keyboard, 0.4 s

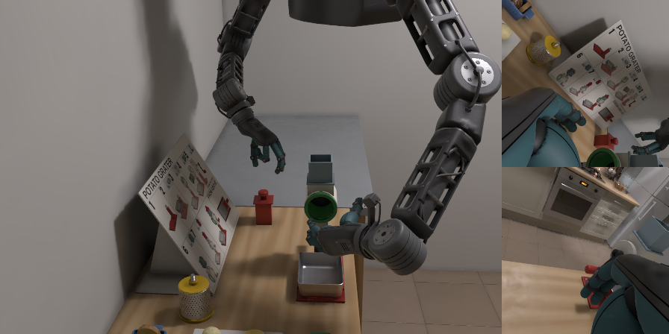R 20 560 1411, 4 100 0, 75 -3 -66, 71, tips 15 4 124, 24 90 125, 6 90 126, -10 40 66. L 149 508 992, 12 0 99, 86 -50 -10, 94, tips 15 8 124, 21 -101 126, 4 -101 126, -13 -102 122. Base. Camera 749, -2 37 93, 100 5 0

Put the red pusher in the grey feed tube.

R> a11 f37 w20 q6 j2
